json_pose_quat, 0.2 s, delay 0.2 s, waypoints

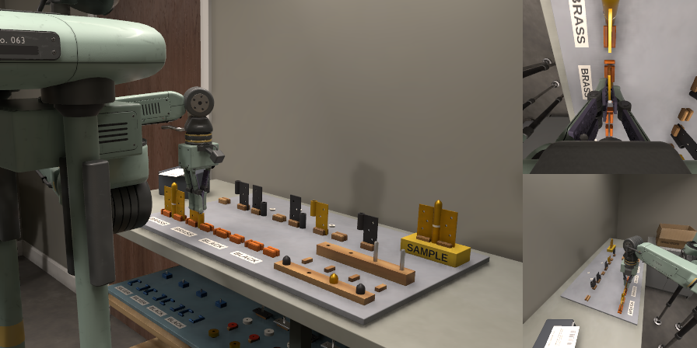R 585 168 75, 0 0 -100, 99 -10 0, 7. Base. Camera -294 -798 425, 74 64 -21, 66 -75 2
{"arm": {"position": [0.585, 0.168, 0.075], "rotation": [0.001, 0.742, 0.670, 0.001], "gripper": 0.007}, "base": [0.000, 0.000, 0.000]}

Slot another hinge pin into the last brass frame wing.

{"arm": {"position": [0.585, 0.168, 0.074], "rotation": [0.000, 0.743, 0.669, 0.000], "gripper": 0.021}, "base": [0.001, 0.000, 0.000]}
